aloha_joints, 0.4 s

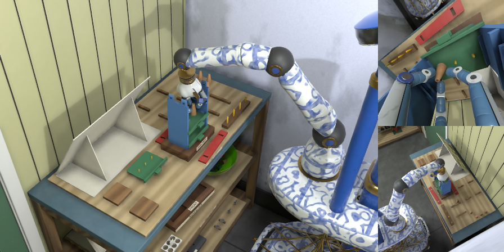R joints -23 32 -11 76 -7 76 -14, 567 92 179, 0 -22 -97, 87 49 -11, 25, tips 0 -21 147, 18 10 147, -18 10 147. Torso joints 500. Base. Camera -161 1246 1290, 40 -63 -67, -84 -54 0
[-0.401, 0.562, -0.184, 1.319, -0.123, 1.326, -0.246, 0.18, 0.000, -0.021, 0.147, 0.018, 0.010, 0.147, -0.018, 0.010, 0.147, 0.500, 0.000, 0.000, 0.000]

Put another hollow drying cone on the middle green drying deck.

[-0.422, 0.457, -0.184, 1.357, -0.138, 1.395, -0.239, 0.21, 0.000, -0.023, 0.147, 0.020, 0.011, 0.147, -0.020, 0.011, 0.147, 0.500, 0.000, 0.000, 0.000]
